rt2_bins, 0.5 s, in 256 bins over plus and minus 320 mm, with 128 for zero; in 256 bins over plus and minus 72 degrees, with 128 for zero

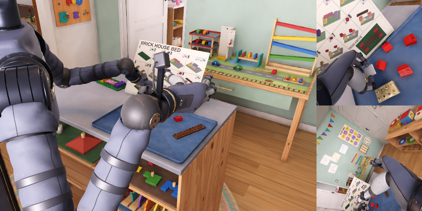R 443 -242 1174, 40 92 3, 90 -39 -19, 96, tips 15 -12 123, 21 106 124, 4 106 125, -13 107 122, -28 104 102. L 541 279 836, 1 -1 -100, -94 -33 -1, 16, tips 17 -25 107, 17 -67 107, 6 -45 62, -10 -43 56, -22 -41 51. Base. Camera 123 -782 1421, 36 80 -47, 92 -40 2

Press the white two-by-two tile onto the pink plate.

0 128 128 128 128 128 128 0 128 128 128 128 128 128 128 128 128 128 128 128 128 128 128 109 180 134 126 127 131 253 128 128 128 128 128 128 128 128 128 128 128 128 128 128 128 128 128 128
